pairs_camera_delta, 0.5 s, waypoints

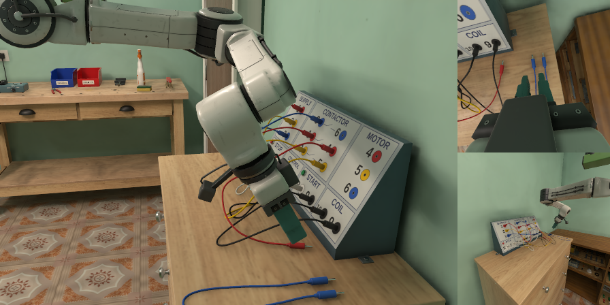R 106 126 649, 48 79 37, 18 33 -93, 20. Base. Camera 451, 1 -94 -33

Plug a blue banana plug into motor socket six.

position x=+47 y=+91 z=+43 rotation rx=+0.0 ry=+1.3 rz=+0.6 | base forward=+0 left=+0 turn_left=+0.0
